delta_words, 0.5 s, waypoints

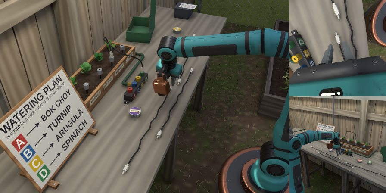R 121 858 1152, 9 97 24, 90 3 -44, 28. Camera 1778, 0 64 77, 100 0 0

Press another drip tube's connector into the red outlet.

R left 4 down 13 near 6 tipaway 9 ccw 3 tipright 6
